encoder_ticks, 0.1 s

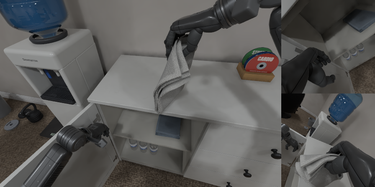R joints 94 13 -38 85 79 -87 -6, 555 31 598, 7 23 -97, 34 91 24, 3, tips 17 40 124, 22 58 127, 5 58 125, -12 49 120, -27 52 109. L joints 7 34 0 119 26 -72 17, 456 320 184, 0 0 -100, -100 0 0, 40, tips 15 -20 124, 21 -74 126, 4 -75 125, -12 -75 122, -27 -77 109. Torso joints 145. Camera 194 25 790, 70 23 -68, 26 -96 -6
3121,2194,1616,3010,2952,1053,1977,3,17,40,124,22,58,127,5,58,125,-12,49,120,-27,52,109,2127,2439,2045,3398,2338,1231,2239,40,15,-20,124,21,-74,126,4,-75,125,-12,-75,122,-27,-77,109,145

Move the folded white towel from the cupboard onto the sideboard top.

3141,2163,1641,2841,3027,1041,1763,0,20,77,102,19,33,114,5,47,120,-12,49,120,-27,53,109,2126,2440,2045,3399,2339,1231,2239,40,15,-19,124,21,-74,126,4,-75,126,-12,-75,122,-27,-77,109,145
